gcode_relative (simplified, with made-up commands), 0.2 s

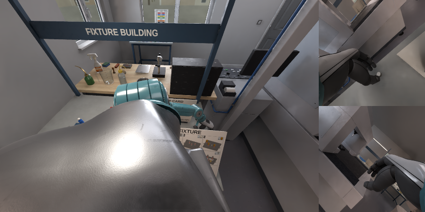R 499 -276 448, 56 0 -83, 83 0 56, 26, tips 15 26 125, 24 67 125, 6 67 126. L 422 434 41, -1 0 -100, -97 26 1, 27, tips 15 -26 125, 24 -67 126, 6 -68 125. Base. Head 80 46. Camera 31 80 734, 12 69 -71, 99 -17 0

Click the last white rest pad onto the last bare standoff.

T2 G91 G1 X-0.1 Y-0.4 Z-1.1 A0.0 B0.0 C0.0 S26.8
